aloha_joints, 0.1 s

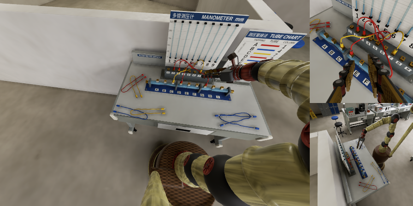R joints 29 -4 4 122 57 50 76, 544 -83 274, 59 40 -70, 61 -79 6, 30. Torso joints 73. Base. Camera 39 196 748, 50 5 -87, 10 -100 0
[0.510, -0.071, 0.071, 2.124, 0.986, 0.878, 1.330, 0.23, 0.073, 0.000, 0.000, 0.000]

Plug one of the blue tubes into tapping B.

[0.416, -0.126, 0.051, 2.144, 0.764, 0.861, 1.306, 0.23, 0.073, 0.000, 0.000, 0.000]
